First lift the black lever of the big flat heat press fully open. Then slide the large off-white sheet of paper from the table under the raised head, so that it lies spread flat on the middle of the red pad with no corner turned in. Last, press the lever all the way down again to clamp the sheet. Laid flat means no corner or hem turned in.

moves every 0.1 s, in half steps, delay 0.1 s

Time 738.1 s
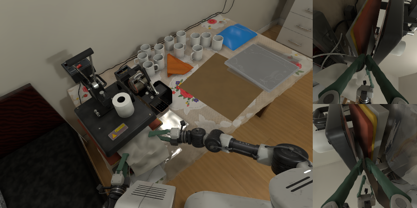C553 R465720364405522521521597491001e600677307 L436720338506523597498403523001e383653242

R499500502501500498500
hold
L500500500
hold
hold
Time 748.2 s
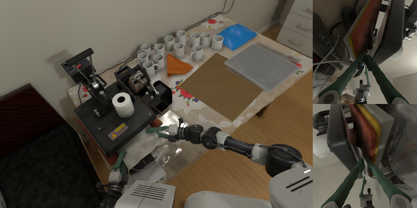C553 R463720368405521522519598489001e594676306 L433720341506520598492402520001e383653243

hold
hold
hold
hold
L500500500500498500511
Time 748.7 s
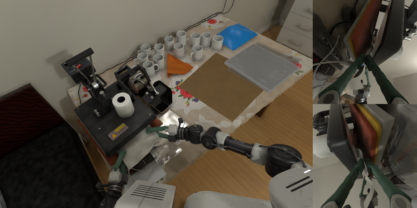C553 R463720368405520522518598489001e594676306 L433720341506520598492402520001e383653243

hold
L500500500500500500500
hold
L507504492500502500516
L519500477505504504500
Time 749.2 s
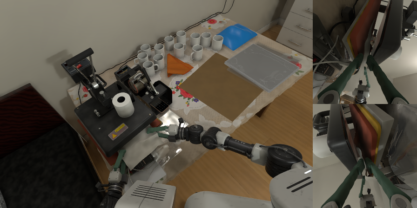C553 R463720368405521522519598489001e595676306 L433719341505519598492402519013e383653242

L535502460508506507512
R500500500 L542508445506506507500
L537496452507504505500
L536496456505506504500
L531498465504506501487
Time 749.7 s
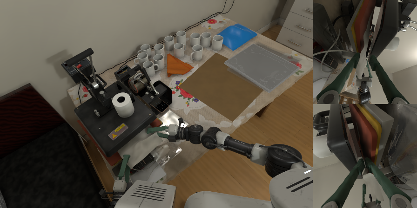C553 R463720368405521522519598489001e594676306 L442718331508513599498401513029e388660230

L519502479500504500500
L508506490498502499500
hold
hold
hold
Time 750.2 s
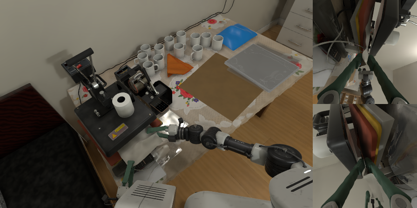C553 R463720368405521522519598489001e594676306 L445719327510512599499401513016e388661228

hold
hold
hold
hold
hold
